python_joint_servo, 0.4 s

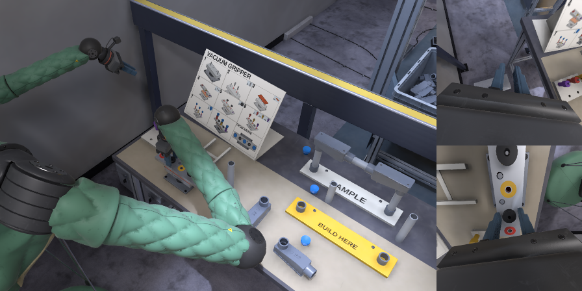R joints 39 45 -55 122 -122 101 152, 604 -177 82, 0 1 -100, -100 0 0, 36. L joints 39 41 -40 99 -123 59 -3, 897 222 158, 55 -45 -70, -62 -78 1, 19. Torso joints 745. Camera -143 -794 1153, 60 34 -72, 49 -87 0
right.servo_j([0.674, 0.781, -0.965, 2.124, -2.137, 1.771, 2.657])
right.gripper.move(0.036)
left.servo_j([0.689, 0.717, -0.693, 1.721, -2.141, 1.021, -0.045])
left.gripper.move(0.019)
torso.move(0.745)

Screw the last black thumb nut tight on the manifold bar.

right.servo_j([0.737, 0.805, -1.043, 2.123, -2.102, 1.730, 2.192])
